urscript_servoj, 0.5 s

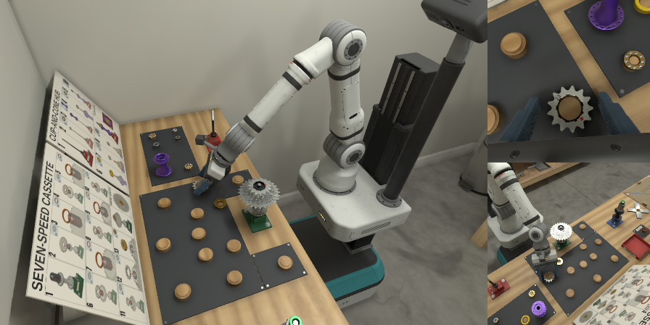R joints -3 11 124 -47 20 -112, 576 -31 31, 51 -22 -83, -40 -92 0, 71. Torso joints 320. Camera 721 701 762, -28 -70 -66, -94 35 3
servoj([-0.0466, 0.1935, 2.1634, -0.8175, 0.3427, -1.9635])
rq_move(89)
set_torso([0.320])

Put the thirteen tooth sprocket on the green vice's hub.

servoj([-0.0451, 0.1953, 2.1661, -0.8254, 0.3390, -1.9555])
rq_move(152)
